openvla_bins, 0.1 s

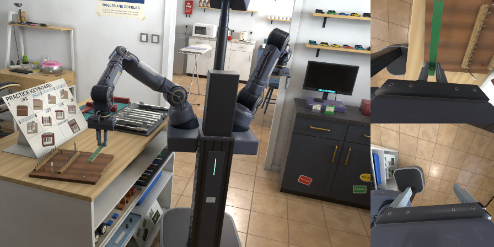R 558 -224 1936, -8 93 35, 100 5 8, 110. L -362 86 1383, -7 93 36, -99 -10 7, 17. Base. Camera 1544, 8 -93 -35

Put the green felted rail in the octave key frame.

128 128 128 128 128 128 255 127 135 131 128 128 128 0 128 128 128
